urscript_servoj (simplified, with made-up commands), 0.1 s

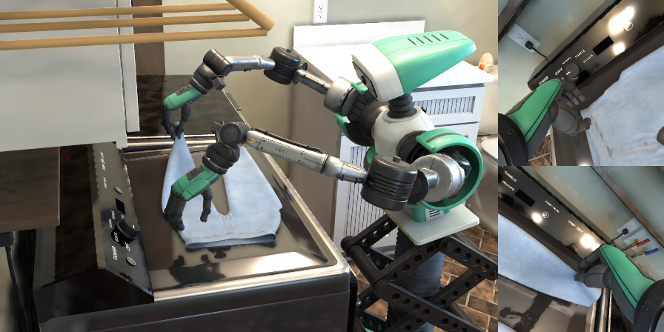R joints 129 45 -96 88 -101 71 -135, 652 -188 1067, 9 1 -100, 100 1 9, 0, tips 15 43 125, 20 55 126, 2 49 125, -13 47 121, -27 48 109. L joints 123 38 -96 73 83 -72 37, 683 198 1023, -4 -1 -100, -100 0 4, 38, tips 15 -20 124, 21 -73 125, 4 -74 126, -13 -74 121, -28 -76 109. Torso joints 164. Base. Camera 892 1421 1734, -24 -87 -43, -96 26 1
right: servoj([2.2588, 0.7830, -1.6821, 1.5334, -1.7563, 1.2470, -2.3592])
right: rq_move(255)
right: set_thumb([0.015, 0.043, 0.125])
right: set_index([0.020, 0.055, 0.126])
right: set_middle([0.002, 0.049, 0.125])
right: set_ring([-0.013, 0.047, 0.121])
right: set_little([-0.027, 0.048, 0.109])
left: servoj([2.1489, 0.6666, -1.6691, 1.2825, 1.4519, -1.2628, 0.6438])
left: rq_move(153)
left: set_thumb([0.015, -0.020, 0.124])
left: set_index([0.021, -0.073, 0.125])
left: set_middle([0.004, -0.074, 0.126])
left: set_ring([-0.013, -0.074, 0.121])
left: set_little([-0.028, -0.076, 0.109])
set_torso([0.164])
set_base([0.000, 0.000, 0.0000])

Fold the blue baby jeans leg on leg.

right: set_thumb([0.020, 0.081, 0.105])
right: set_index([0.019, 0.033, 0.116])
right: set_middle([0.005, 0.039, 0.120])
right: set_ring([-0.013, 0.047, 0.122])
right: set_little([-0.027, 0.049, 0.109])
left: servoj([2.1277, 0.6405, -1.6672, 1.2292, 1.4678, -1.2668, 0.6145])
left: set_little([-0.027, -0.075, 0.109])
set_base([0.000, 0.000, -0.0001])
